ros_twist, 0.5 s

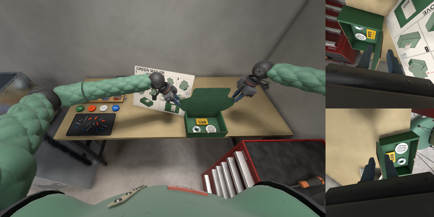R 643 -465 214, 1 21 -98, -100 2 0, 24. L 651 -119 193, -1 -62 -79, 100 -2 0, 36. Base. Head -2 52. Camera 136 -6 791, 61 -2 -79, -4 -100 0

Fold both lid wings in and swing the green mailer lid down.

right_twist: {linear: {x: -0.003, y: 0.007, z: -0.034}, angular: {x: 0.01, y: 0.00, z: -0.07}}
right_gripper: {position: 0.000}
left_twist: {linear: {x: -0.004, y: -0.023, z: -0.025}, angular: {x: 0.00, y: 0.00, z: 0.07}}
left_gripper: {position: 0.000}
cmd_vel: {linear: {x: 0.000, y: 0.000}, angular: {z: 0.000}}
head: {pan: 0.00, tilt: 0.00}
